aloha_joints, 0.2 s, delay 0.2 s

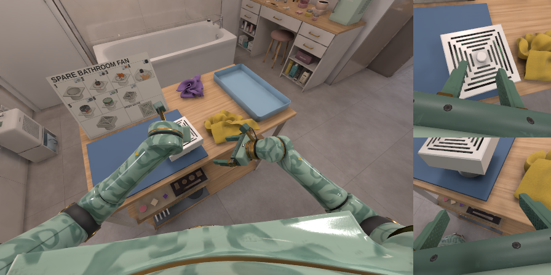R joints 6 33 -28 113 -143 59 -43, 412 -108 105, 43 66 -62, 83 -55 -2, 110. L joints 29 13 -51 118 37 -123 -85, 454 67 189, 66 3 -75, 3 -100 -1, 46. Torso joints 429. Base. Camera 110 -8 636, 57 -7 -82, -11 -99 0
[0.499, 0.220, -0.884, 2.060, 0.652, -2.155, -1.491, 0.41, 0.103, 0.573, -0.483, 1.968, -2.490, 1.021, -0.758, 1.00, 0.429, 0.000, 0.000, 0.000]

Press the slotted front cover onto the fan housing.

done
